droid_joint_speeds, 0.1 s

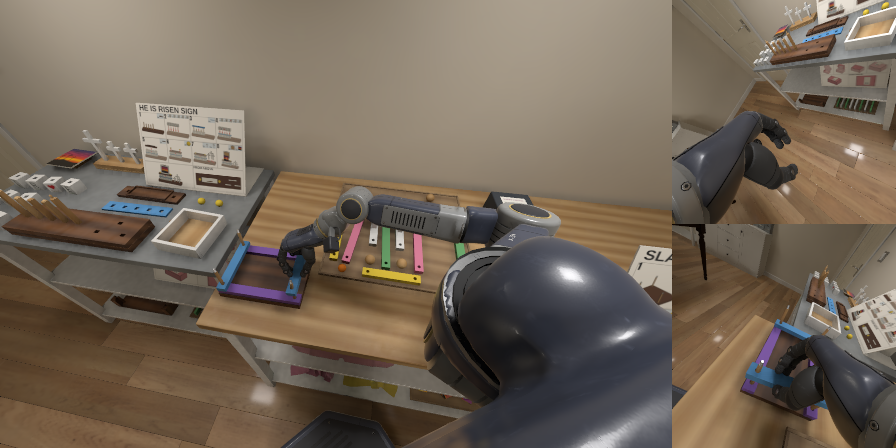R joints 70 72 -98 104 94 -48 -14, 441 -159 89, -12 23 -97, 71 70 8, 16, tips 14 29 125, 24 58 124, 7 62 126, -10 43 56, -22 42 51. L joints 87 56 -49 118 58 -102 13, 386 410 221, 0 0 -100, -99 -17 0, 32, tips 15 -23 124, 23 -70 125, 7 -70 125, -10 -40 66, -22 -39 59. Torso joints 578. Base. Head -34 46. Camera 99 -45 620, 57 -39 -72, -56 -83 0

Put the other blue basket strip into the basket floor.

[0.16, -0.20, 0.06, -0.07, 0.26, -0.05, -0.32, 0.99, 0.000, 0.000, 0.000, 0.000, 0.000, 0.000, 0.000, 0.000, 0.000, 0.000, 0.000, 0.000, 0.000, 0.000, 0.000, 0.00, 0.00, 0.00, 0.00, 0.00, 0.00, 0.00, 0.66, 0.000, 0.000, 0.000, 0.000, 0.000, 0.000, 0.000, 0.000, 0.000, 0.000, 0.000, 0.000, 0.000, 0.000, 0.000, 0.001, 0.000, 0.000, 0.00, 0.00, 0.00]
